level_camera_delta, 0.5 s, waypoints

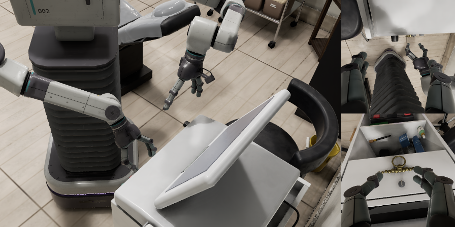R -27 985 694, 52 78 -35, 63 -8 77, 66, tips 0 -42 146, 12 41 147, -12 41 147. L 90 763 789, -14 98 -14, -68 -20 -70, 126, tips 0 75 145, 12 -74 147, -12 -74 147. Camera 1724, 5 73 68, 100 -7 0

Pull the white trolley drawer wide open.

R504516500498499498501t500499500i500500500m500500500 L500500500
